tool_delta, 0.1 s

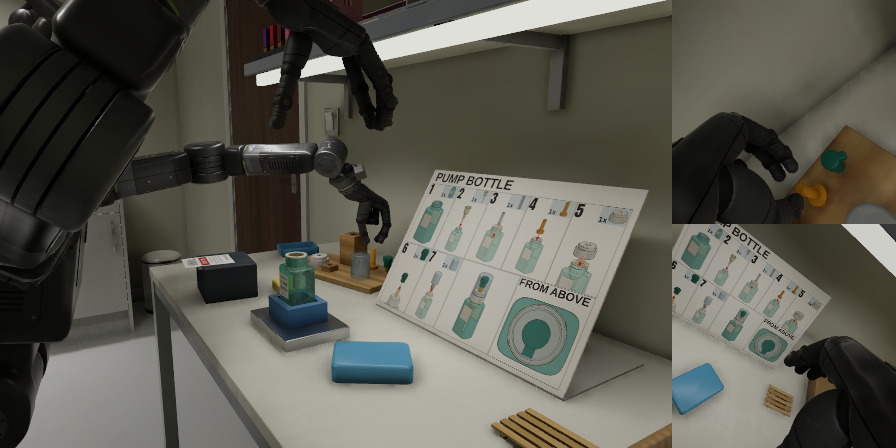R -9 -13 567, 0 100 0, 92 0 40, 96, tips 15 -12 123, 21 106 124, 4 106 125, -13 107 122, -28 104 102. L 88 256 1155, 0 100 0, -89 0 -46, 18, tips 15 -30 124, 24 -64 125, 7 -64 125, -10 -41 66, -21 -39 59. Base. Camera 347, 0 19 98, 100 1 0

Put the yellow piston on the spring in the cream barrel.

R500499500500500500500 L500501499501500500499t500500500i500500500m500500500r500500499l499500500 B500500500
